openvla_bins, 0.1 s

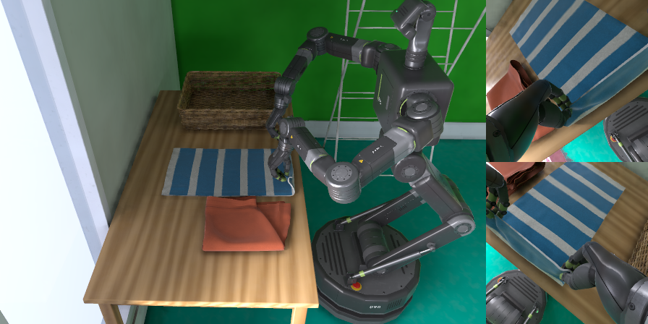R 167 -97 1746, 46 82 35, -89 45 11, 0, tips 15 39 125, 22 51 126, 3 46 124, -13 47 122, -27 49 110. L 163 45 1568, 44 74 51, 89 -28 -36, 0, tips 15 -45 122, 20 -61 126, 4 -58 125, -12 -52 122, -28 -54 109. Base. Camera 1080, 0 -78 -62

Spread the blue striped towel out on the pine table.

124 131 131 132 133 118 0 128 128 128 128 128 128 128 128 128 128 128 128 128 128 128 124 131 130 126 133 117 0 128 128 128 128 128 128 128 128 128 128 128 128 128 128 128 128 128 128
